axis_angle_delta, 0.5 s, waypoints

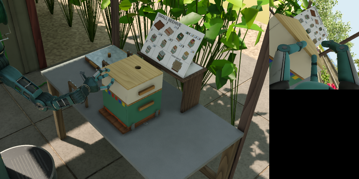R 588 -374 356, 99 7 14, -1 -87 48, 49, tips 0 -33 152, 28 16 153, -29 17 152. Base. Camera -105 -1653 1360, 45 66 -61, 83 -56 1

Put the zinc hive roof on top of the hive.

position: 1.6 10.1 2.2; rotation: 0.24 0.77 -0.59 16.9; gripper: 1.8; thumb: 0.0 1.0 -0.2; index: -1.2 -0.7 -0.4; middle: 1.1 -0.6 -0.4
base: 0.0 0.0 0.0
